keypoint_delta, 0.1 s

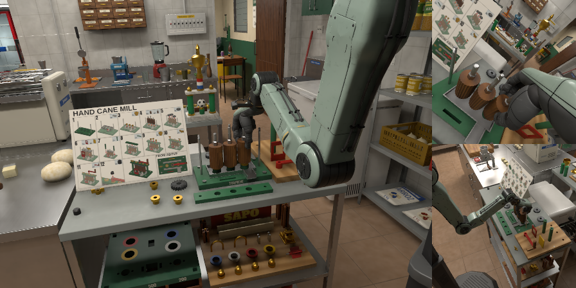R 83 408 981, 0 100 0, -31 0 95, 41, tips 19 25 148, 32 85 150, 8 86 150, -13 51 67. Camera 515, -2 39 92, 100 5 0

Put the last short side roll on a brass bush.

R501504499494500515504500486t503529492i498486496m500484495r500500500
